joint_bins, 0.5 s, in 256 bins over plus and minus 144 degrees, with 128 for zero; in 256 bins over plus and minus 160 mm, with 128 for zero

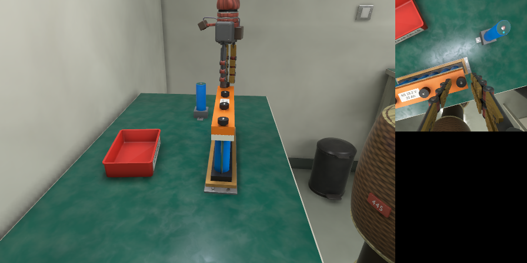R joints 47 20 23 87 0 50 167, 447 -440 201, -1 0 -100, -56 -83 0, 49. Torso joints 289. Base. Camera 725 379 444, -19 -87 -45, -98 22 -1

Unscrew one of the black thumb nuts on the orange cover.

128 128 128 128 128 128 128 28 128 128 128 128
